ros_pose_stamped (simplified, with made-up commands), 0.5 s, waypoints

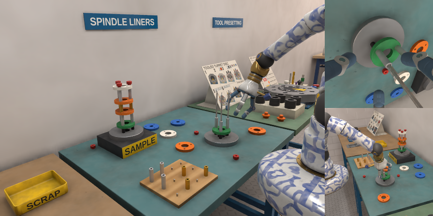R 455 -164 948, 25 41 -88, 47 74 48, 71, tips 0 -44 147, 38 21 147, -37 21 147. Base. Camera -78 755 1289, 71 -64 -29, -68 -73 -4
pose: {position: {x: 0.4551, y: -0.1641, z: 0.9483}, orientation: {x: 0.266, y: 0.932, z: 0.239, w: 0.065}}
gripper: {position: 0.0708}
thumb: {thumb_x: 0.0000, thumb_y: -0.0439, thumb_z: 0.1466}
index: {index_x: 0.0376, index_y: 0.0214, index_z: 0.1469}
middle: {middle_x: -0.0373, middle_y: 0.0215, middle_z: 0.1467}
base: {forward: 0.0000, left: 0.0000, turn_left: 0.000}

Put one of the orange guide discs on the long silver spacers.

pose: {position: {x: 0.4216, y: -0.2360, z: 0.9131}, orientation: {x: 0.495, y: 0.861, z: 0.117, w: 0.002}}
gripper: {position: 0.0740}
thumb: {thumb_x: 0.0000, thumb_y: -0.0450, thumb_z: 0.1464}
index: {index_x: 0.0394, index_y: 0.0226, index_z: 0.1469}
middle: {middle_x: -0.0391, middle_y: 0.0224, middle_z: 0.1467}
